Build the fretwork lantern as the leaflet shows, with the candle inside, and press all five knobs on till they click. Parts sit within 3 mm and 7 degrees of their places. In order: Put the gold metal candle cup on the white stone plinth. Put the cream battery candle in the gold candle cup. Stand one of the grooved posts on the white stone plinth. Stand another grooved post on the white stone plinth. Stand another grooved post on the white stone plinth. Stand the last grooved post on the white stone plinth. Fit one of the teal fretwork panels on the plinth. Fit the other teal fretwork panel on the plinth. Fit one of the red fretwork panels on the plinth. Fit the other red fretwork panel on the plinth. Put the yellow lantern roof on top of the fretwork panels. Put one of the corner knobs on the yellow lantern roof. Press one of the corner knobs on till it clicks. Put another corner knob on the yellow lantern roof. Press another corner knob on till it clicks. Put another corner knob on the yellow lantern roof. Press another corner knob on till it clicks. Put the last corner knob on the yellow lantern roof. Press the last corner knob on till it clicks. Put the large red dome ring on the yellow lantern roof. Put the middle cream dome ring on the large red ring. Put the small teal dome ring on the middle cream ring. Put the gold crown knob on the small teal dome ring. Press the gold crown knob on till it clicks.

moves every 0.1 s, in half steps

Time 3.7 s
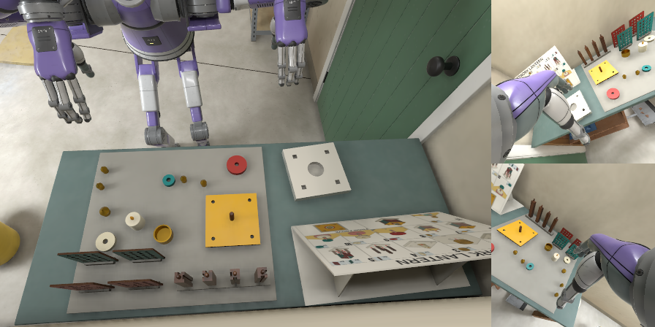C562 R421613346500600500515500401096t515488623i521606624m504606625r487607622e346591376 L521619378500600500485500599096t515512623i521394624m504394625r487393622e548617452

hold
R500496500 L500496500
R499486502e505498493 L499484502e500492496
R499470502e508492490 L499470502e501482492
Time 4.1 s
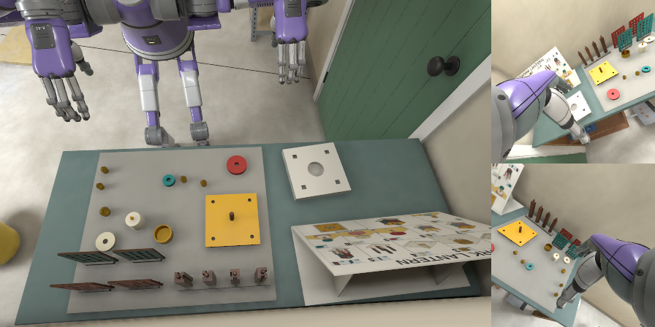C562 R420611347500600500515500401096t515488623i521606624m504606625r487607622e346591375 L521616378500600500485500599096t515512623i521394624m504394625r487393622e547617451

R500458500498500499500e509478493 L500460500e499470491
R500450500e510470497 L500450500498500499500e499466487
R501444503e509464499 L500444500e499464482
R499448502e508462501 L499448502e498464484
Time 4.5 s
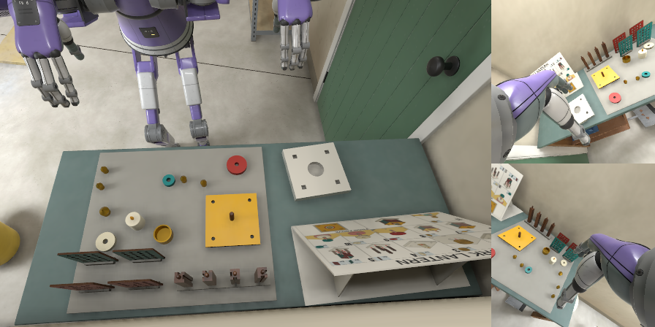C562 R420600347500600499515499401096t515488623i521606624m504606625r487607622e348585375 L521606378500600499485501599096t515512623i521394624m504394625r487393622e547610448

R500452500e506462502 L500454500e498462488
R500458500e504464502 L500458500e498464495
R500458500e503462503 L500456500e498462495
R500458500e502462505 L500458500e498462495
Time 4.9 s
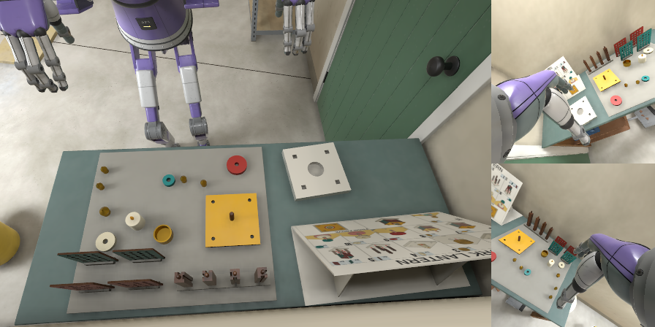C562 R421591347500600499515499401096t515488623i521606624m504606625r487607622e349577375 L521596378500600499485501599096t515512623i521394624m504394625r487393622e547602447

R500462500e503466503 L500462500e498468495
R500460500e503464503 L500460500e499468493
R500456500e502460505 L500458500e498464495
R500460500e500462506 L500460500e497464497
